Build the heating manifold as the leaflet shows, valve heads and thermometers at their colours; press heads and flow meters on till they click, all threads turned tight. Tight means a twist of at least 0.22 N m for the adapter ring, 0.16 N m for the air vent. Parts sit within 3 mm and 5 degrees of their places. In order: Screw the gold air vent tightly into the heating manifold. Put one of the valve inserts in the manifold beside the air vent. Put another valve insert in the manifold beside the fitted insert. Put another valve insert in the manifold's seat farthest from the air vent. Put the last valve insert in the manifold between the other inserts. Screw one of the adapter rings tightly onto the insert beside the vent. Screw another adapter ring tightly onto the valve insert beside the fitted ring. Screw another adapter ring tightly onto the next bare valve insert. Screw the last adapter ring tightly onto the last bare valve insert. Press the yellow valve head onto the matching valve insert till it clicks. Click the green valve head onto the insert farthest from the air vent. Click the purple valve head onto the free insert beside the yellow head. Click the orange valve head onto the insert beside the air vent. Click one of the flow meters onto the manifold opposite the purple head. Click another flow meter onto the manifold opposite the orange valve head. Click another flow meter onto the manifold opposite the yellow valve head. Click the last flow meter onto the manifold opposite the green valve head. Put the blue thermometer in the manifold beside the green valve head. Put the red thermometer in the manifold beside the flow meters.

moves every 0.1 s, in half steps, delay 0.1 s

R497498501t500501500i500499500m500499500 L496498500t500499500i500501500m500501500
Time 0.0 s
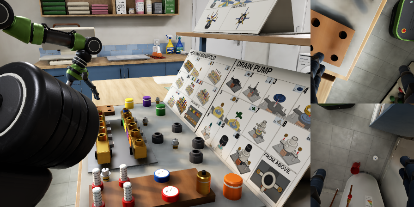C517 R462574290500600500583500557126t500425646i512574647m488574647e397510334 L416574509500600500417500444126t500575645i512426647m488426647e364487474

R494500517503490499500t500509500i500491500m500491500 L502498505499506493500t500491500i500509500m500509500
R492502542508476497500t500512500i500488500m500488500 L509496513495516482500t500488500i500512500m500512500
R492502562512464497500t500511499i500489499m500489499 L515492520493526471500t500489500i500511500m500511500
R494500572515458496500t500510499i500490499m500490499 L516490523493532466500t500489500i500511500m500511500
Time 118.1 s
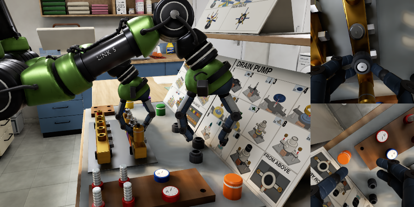C517 R525554371500600500403500523050t500466645i512533647m488533646e427526366 L483572424499600501600501492028t500524645i512475648m488482646e386530458

L497500510498442498500t500505500i500501499m500493501
L497500508498394500500t500505500i500500499m500495500
L498498504498368500500
L500496500500360498500t500500501i500496500m500496500
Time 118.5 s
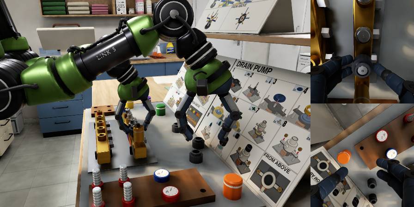C517 R525554372500600500403500523050t500466645i512533647m488533646e427526366 L483572426499600499596501528036t500529645i512475647m488475647e387530457

L498498500502356498500i500497500m500497500
L498496500502382498500t500496500i500506500m500505500
L498496502502426500500t500495500i500506500m500505500
L498498502502494500500t500495500i500506500m500505500
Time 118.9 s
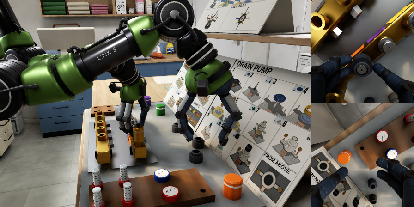C517 R525554371500600500403500523050t500466645i512533647m488533646e427526366 L483572425501600499547500588032t500526645i512477647m488477647e397525450

L498498502502562502500t500500501i500501500m500505500
L498500502502610500500t500496499i500505499m500503499
L498500502500634500500t500487495i500512496m500508497
L498500502500640498500t500479491i500518493m500513495
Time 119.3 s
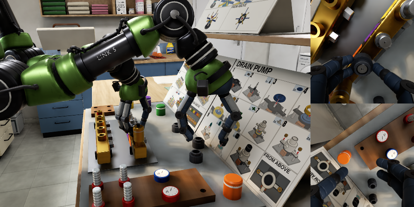C517 R525554371500600500403500523050t500466645i512533647m488533646e427526366 L483572425500600500576500565030t500525646i512477647m488478647e394527451

L498498500498644498500t500478491i500518493m500517494
L500498498498618496500t500488497i500509498m500508498
L500498502500574496500t500501501i500500501m500497501
L500498506500508498500t500503501i500500501m500494501
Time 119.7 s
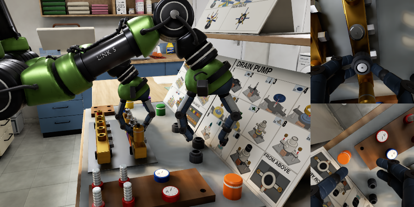C517 R525554371500600500403500523050t500466645i512533647m488533646e427526366 L483572424499600500600501496027t500523645i512476647m488482645e387530457

L497500508500442500500t500504501i500500499m500494501
L497500508500392500500t500504500i500499499m500495500
L498500504500368500500t500503500
L500498500500360498500
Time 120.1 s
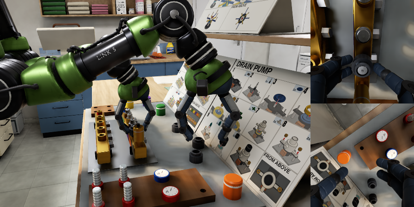C517 R525554372500600500403500523050t500466645i512533647m488533646e427526366 L483572426499600500596501528036t500528646i512475647m488475646e387530457

L498496500502358498500i500498500m500498500
L498496500502382498500t500495500i500506500m500504501
L498496502502426498500i500506500
L498498502502492500500t500495500
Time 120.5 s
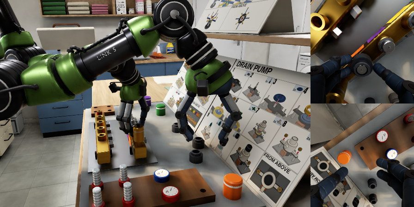C517 R525554371500600500403500523050t500466645i512533647m488533646e427526366 L483572425501600499551500586034t500527646i512476647m488475647e396526450

L498498502502560502500t500500499i500501500m500506500
L498498502500610502500t500496499i500505499m500504499
L498500502500634500500t500487496i500512496m500509497
L498500502500642498500t500479492i500519493m500514494
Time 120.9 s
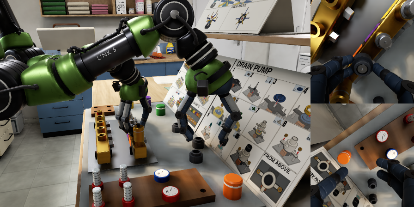C517 R525554371500600500403500523050t500466645i512533647m488533646e427526366 L483572425499600500582501557029t500525645i512478647m488478647e392528453

L498498500500644498500t500477491i500518493m500517493
L500498500500618496500t500488497i500509498m500508498
L500498504498574496500t500501501i500500501m500497502
L499500508498508496500t500503501i500501500m500494502
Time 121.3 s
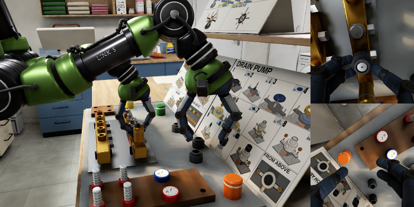C517 R525554371500600500403500523050t500466645i512533647m488533646e427526366 L483572424499600501600501496027t500523645i512475647m488483645e387530457

L497500510498442500500t500504500i500500499m500493501
L497502508500392500500t500505500i500499499m500494500
L498500504500368500500
L500498500502360498500t500502500i500498500m500497500
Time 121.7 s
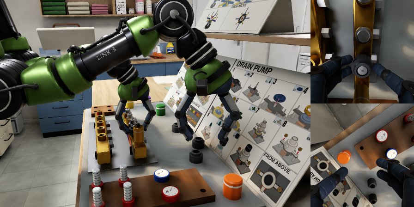C517 R525554372500600500403500523050t500466645i512533647m488533646e427526366 L483572426499600499596501528036t500528645i512474647m488475647e387530457

L498496500502358498500t500499500i500498500m500498500
L498496500502382498500t500495500i500506499m500506499
L498496502502426498500
L498496502502494500500t500495500i500506500m500506500
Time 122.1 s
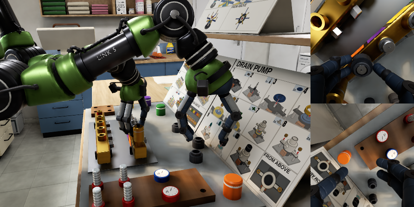C517 R525554371500600500403500523050t500466645i512533647m488533646e427526366 L483572425501600500547500588032t500526645i512477646m488477646e397525450

L498498502500562502500t500499500i500501500m500500501
L498498500500610502500t500492497i500506498m500506498
L498500502500634500500t500484494i500513495m500512495
L498498500500640498500t500478491i500518493m500517493
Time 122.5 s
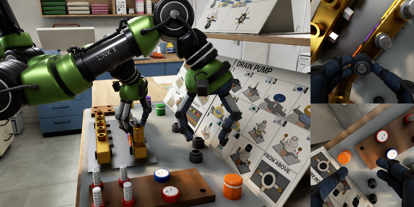C517 R525554371500600500403500523050t500466645i512533647m488533646e427526366 L483572425499600500576501565029t500524645i512477646m488478647e394527451

L498498500498642498500t500480492i500516495m500516494
L500498498498618496500t500489497i500507498m500508498
L500498502500574496500t500501500i500501500m500497501
L497500508500508496500t500503501i500501500m500494502
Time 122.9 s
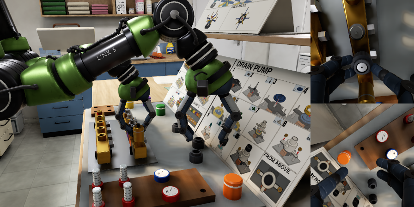C517 R525554371500600500403500523050t500466645i512533647m488533646e427526366 L483572424499600500600501496027t500523644i512475646m488482645e387530457

L497500510500442498500t500504500i500501499m500493501
L497500508498394500500i500501499
L500498502500368500500
L500498500500360498500
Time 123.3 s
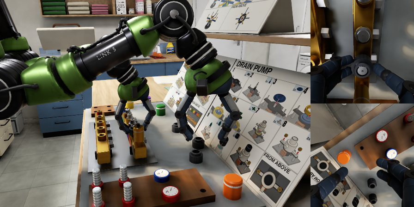C517 R525554372500600500403500523050t500466645i512533647m488533646e427526366 L483572426499600499593501537035t500527644i512475646m488475646e389529455

L498498500502358498500i500499500m500499500
L498496502502382498500t500497501i500503501m500504500
L498496502502426500500
L498496502502494500500m500504500
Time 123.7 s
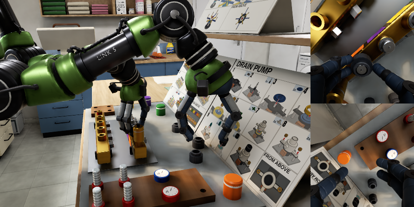C517 R525554371500600500403500523050t500466645i512533647m488533646e427526366 L483572425501600499551500586033t500526645i512476646m488476646e396526450

L496498502500562502500t500501500i500499500m500505500
L498500500500610500500t500493498i500506498m500505499
L496500502500634500500t500484495i500514496m500510497
L498500502500642498500t500478491i500519493m500515494
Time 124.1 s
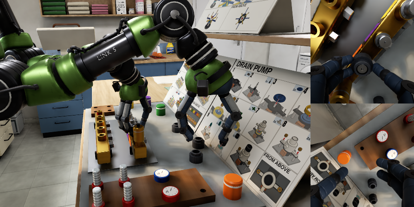C517 R525554371500600500403500523050t500466645i512533647m488533646e427526366 L483572425500600499576501565029t500525645i512477646m488479646e394527451

L498498502500644498500i500517494
L500500500500618496500t500489497i500508498m500507498
L498500504500574496500t500501501i500500501m500497501
Lt500503501i500501500m500495501
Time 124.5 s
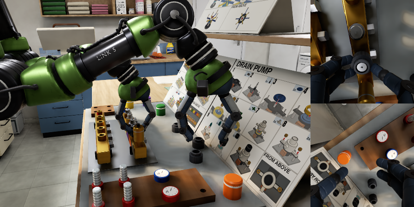C517 R525554371500600500403500523050t500466645i512533647m488533646e427526366 L483572424500600500600500492028t500523644i512475647m488482645e386530458

Lt500504500i500500499m500494501
L500500506t500503500i500500499m500496501
hold
Lt500500501m500499500
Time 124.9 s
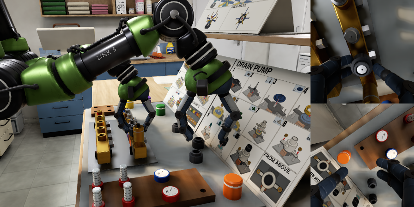C517 R525554372500600500403500523050t500466645i512533647m488533646e427526366 L483572425500600500599500488035t500527645i512475646m488475647e386531458

Lt500499500
Lt500499500
hold
L496498502500474500500
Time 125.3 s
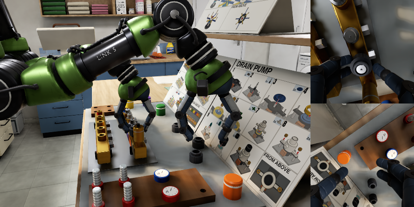C517 R525554371500600500403500523050t500466645i512533647m488533646e427526366 L483572425500600500599500487035t500527645i512474646m488475647e386531458

L496500502500430500500
L496500502500390500500
L498498502500368500500t500501500i500499500m500498500
L500496502500360498500
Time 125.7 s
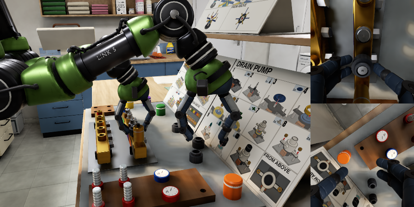C517 R525554372500600500403500523050t500466645i512533647m488533646e427526366 L483572425499600500596501528035t500527645i512474646m488475647e387530457

L500496502502358498500
L500496502502382498500i500505500m500505500
L498496502502428500500i500505500m500505500
L498498502500494500500m500505500
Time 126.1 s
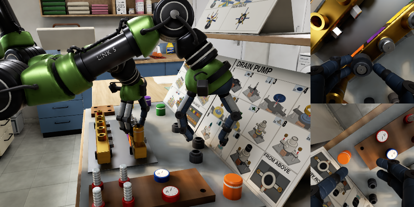C517 R525554371500600500403500523050t500466645i512533647m488533646e427526366 L483572425501600500547500588034t500528645i512476647m488476647e397525449

L498500500500562502500i500499500m500505500
L498500500500610500500t500497499i500502499m500502499
L498500502500634500500t500490498i500508498m500507498
L498498502500642498500t500483495i500514496m500512496
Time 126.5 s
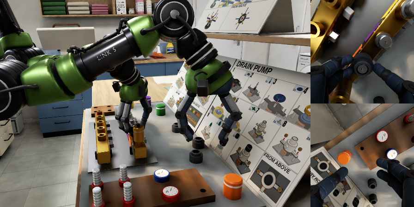C517 R525554371500600500403500523050t500466645i512533647m488533646e427526366 L483572425499600500582501557030t500526645i512478646m488479646e392528453

L498498502500644498500t500479493i500516495m500516494
L500498502500618496500t500490497i500508498m500507498
L500500504500572496500t500502500i500499500m500497501
L500500506500506498500t500504500i500499499m500494501
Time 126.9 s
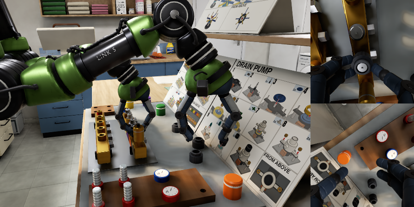C517 R525554371500600500403500523050t500466645i512533647m488533646e427526366 L483572424500600500600501492028t500524644i512475647m488482645e386530458

L497500508498442498500t500504500i500500499m500494501
L498500506498394500500
L498498504500368498500
L500496502500360498500t500499500i500498500m500497500
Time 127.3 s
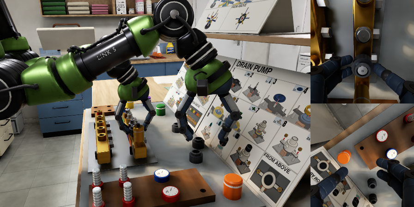C517 R525554372500600500403500523050t500466645i512533647m488533646e427526366 L483572425499600499596501528035t500528644i512475646m488476646e387530457

L498496500502358498500m500498500
L498496502502382500500t500497501i500503501m500500501
L498498502502428500500m500500501
L498498502502494500500t500497501m500500499
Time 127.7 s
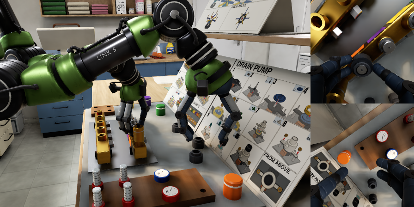C517 R525554371500600500403500523050t500466645i512533647m488533646e427526366 L483572425500600499551500586034t500526645i512475646m488474647e396526450

L498500502502562500500t500502500i500505500m500500499
L498498500500608500500t500493498i500506498m500507498
L498498500500632500500t500484495i500513496m500514497
L498498500500640500500t500478492i500517494m500518495
